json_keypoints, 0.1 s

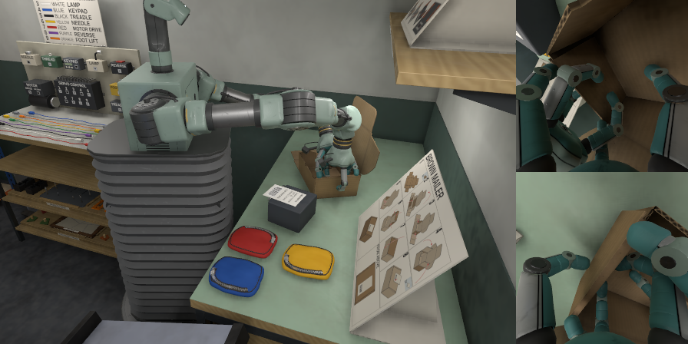R 584 -54 42, -1 -2 -100, -13 99 -2, 36, tips 0 -27 133, 22 13 132, -22 12 132. L 581 -32 68, 11 -69 -71, -9 71 -70, 131, tips 0 74 147, 65 -36 146, -62 -36 148. Base. Camera 304 -1028 645, 1 87 -49, 100 -1 1
{"right": {"points": [584.8, -51.8, 162.4, 587.3, -81.7, 42.9, 580.0, -26.5, 42.0], "thumb": [0.0, -27.4, 132.9], "index": [21.7, 12.6, 132.4], "middle": [-21.7, 12.4, 132.4]}, "left": {"points": [568.0, 51.3, 154.0, 573.8, 21.6, 15.4, 587.9, -85.4, 121.5], "thumb": [0.0, 74.5, 146.8], "index": [65.1, -36.5, 146.5], "middle": [-62.2, -36.0, 148.1]}, "base": [0.0, 0.0, 0.000]}

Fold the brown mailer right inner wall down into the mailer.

{"right": {"points": [586.2, -52.1, 161.8, 588.6, -82.2, 42.3, 581.2, -26.6, 41.4], "thumb": [0.0, -26.0, 132.8], "index": [22.3, 13.0, 132.3], "middle": [-22.3, 12.8, 132.3]}, "left": {"points": [567.6, 48.8, 139.1, 572.2, 18.6, 4.5, 585.8, -81.1, 96.4], "thumb": [0.0, 81.5, 144.8], "index": [57.9, -17.2, 149.0], "middle": [-56.7, -20.5, 149.6]}, "base": [0.0, 0.1, 0.000]}
